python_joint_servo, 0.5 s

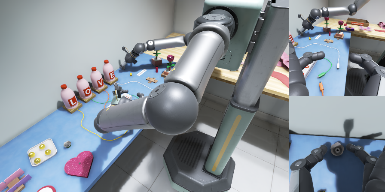R joints 37 17 -47 73 -13 -53 147, 746 -95 819, 69 5 -72, 7 -100 0, 40, tips 0 -30 145, 23 102 130, 0 28 147, -23 101 131. L joints 88 97 -128 107 -15 67 127, 350 319 993, 13 -98 -14, -99 -14 0, 46, tips 0 33 129, 23 -96 135, 0 -31 131, -23 -103 129. Torso joints 767. Base. Camera -28 801 1492, 42 -63 -65, -85 -52 -4
right.servo_j([0.645, 0.294, -0.829, 1.273, -0.224, -0.922, 2.570])
right.gripper.move(0.040)
right.move_thumb(0.000, -0.030, 0.145)
right.move_index(0.023, 0.102, 0.130)
right.move_middle(0.000, 0.028, 0.147)
right.move_ring(-0.023, 0.101, 0.131)
left.servo_j([1.544, 1.698, -2.225, 1.860, -0.262, 1.176, 2.209])
left.gripper.move(0.046)
left.move_thumb(0.000, 0.033, 0.129)
left.move_index(0.023, -0.096, 0.135)
left.move_middle(0.000, -0.031, 0.131)
left.move_ring(-0.023, -0.103, 0.129)
torso.move(0.767)
base.move(0.000, 0.000, 0.000)

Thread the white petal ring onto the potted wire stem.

right.servo_j([0.641, 0.289, -0.842, 1.251, -0.201, -0.902, 2.562])
right.gripper.move(0.033)
right.move_thumb(0.000, -0.025, 0.145)
right.move_index(0.023, 0.103, 0.129)
right.move_middle(0.000, 0.023, 0.147)
right.move_ring(-0.023, 0.103, 0.128)
left.gripper.move(0.047)
left.move_thumb(0.000, 0.033, 0.130)
left.move_index(0.023, -0.100, 0.131)
